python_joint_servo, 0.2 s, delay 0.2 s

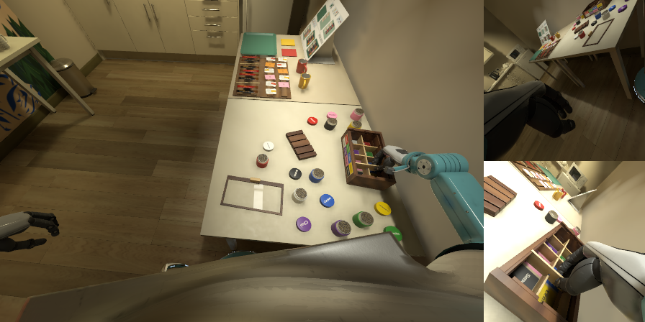R joints -16 44 24 96 38 -50 11, 381 -573 60, 4 -6 -100, 93 -35 6, 0, tips 15 38 124, 24 53 125, 7 52 125. L joints -46 54 46 110 96 -63 -56, 285 480 141, 0 0 -100, -76 64 0, 12, tips 15 -33 124, 24 -60 125, 6 -61 125. Torso joints 328. Base. Head -9 57. Camera 130 -11 620, 53 -8 -84, -16 -99 0
right.servo_j([-0.280, 0.765, 0.417, 1.677, 0.670, -0.868, 0.191])
right.gripper.move(0.000)
right.move_thumb(0.015, 0.038, 0.124)
right.move_index(0.024, 0.053, 0.125)
right.move_middle(0.007, 0.052, 0.125)
left.servo_j([-0.807, 0.938, 0.811, 1.917, 1.674, -1.104, -0.970])
left.gripper.move(0.012)
left.move_thumb(0.015, -0.033, 0.124)
left.move_index(0.024, -0.060, 0.125)
left.move_middle(0.006, -0.061, 0.125)
torso.move(0.328)
base.move(0.000, 0.000, 0.000)
head.move(-0.157, 0.999)

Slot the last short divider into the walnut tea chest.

right.servo_j([-0.277, 0.753, 0.409, 1.674, 0.648, -0.854, 0.193])
right.move_thumb(0.016, 0.051, 0.120)
right.move_index(0.023, 0.048, 0.123)
right.move_middle(0.006, 0.046, 0.122)
left.move_thumb(0.015, -0.032, 0.124)
